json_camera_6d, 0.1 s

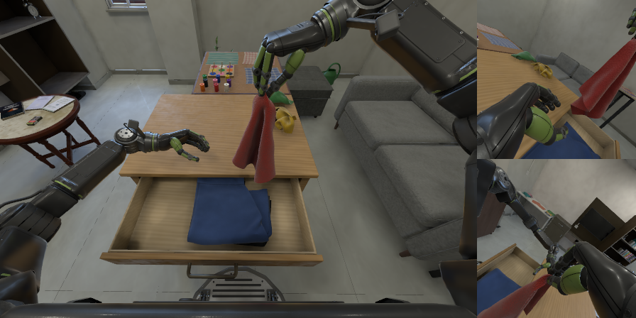R 56 -152 383, -36 65 67, -92 -15 -35, 0, tips 18 36 125, 22 51 126, 5 49 126, -13 47 122, -27 49 109. L -126 -22 584, 80 59 2, -51 71 -48, 40, tips 15 -20 125, 21 -74 126, 4 -75 125, -12 -75 122, -28 -77 109. Base. Head 0 50. Camera 1333, 0 -64 -77
{"right": {"position": [0.056, -0.152, 0.383], "rotation": [0.130, 0.746, -0.653, -0.924, -0.148, -0.354], "gripper": 0.000, "thumb": [0.018, 0.036, 0.125], "index": [0.022, 0.051, 0.126], "middle": [0.005, 0.049, 0.126], "ring": [-0.013, 0.047, 0.122], "little": [-0.027, 0.049, 0.109]}, "left": {"position": [-0.126, -0.022, 0.584], "rotation": [0.299, -0.372, -0.879, -0.512, 0.714, -0.477], "gripper": 0.040, "thumb": [0.015, -0.020, 0.125], "index": [0.021, -0.074, 0.126], "middle": [0.004, -0.075, 0.125], "ring": [-0.012, -0.075, 0.122], "little": [-0.028, -0.077, 0.109]}, "base": [0.000, 0.000, 0.000], "head": [0.000, 0.873]}

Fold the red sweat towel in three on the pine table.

{"right": {"position": [0.057, -0.147, 0.383], "rotation": [0.257, 0.741, -0.620, -0.906, -0.039, -0.422], "gripper": 0.000, "thumb": [0.020, 0.075, 0.105], "index": [0.018, 0.028, 0.115], "middle": [0.005, 0.038, 0.120], "ring": [-0.013, 0.047, 0.122], "little": [-0.027, 0.049, 0.109]}, "left": {"position": [-0.124, -0.022, 0.584], "rotation": [0.311, -0.358, -0.880, -0.528, 0.705, -0.473], "gripper": 0.040, "thumb": [0.015, -0.019, 0.125], "index": [0.021, -0.074, 0.126], "middle": [0.004, -0.075, 0.125], "ring": [-0.012, -0.075, 0.122], "little": [-0.028, -0.077, 0.109]}, "base": [0.000, 0.000, 0.000], "head": [0.000, 0.873]}
